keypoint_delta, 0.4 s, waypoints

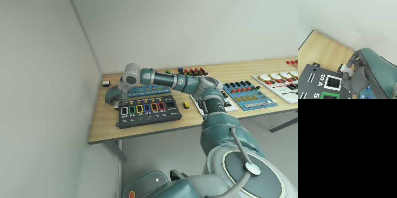R -174 434 333, -1 100 0, -100 -1 5, 7, tips 19 31 107, 19 61 108, 6 45 63, -10 42 56, -22 42 51. Base. Camera 515, 0 75 66, 100 0 0

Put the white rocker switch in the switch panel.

R529513496494499504508499496t500510494i502488494m500500500r500500500l500500500
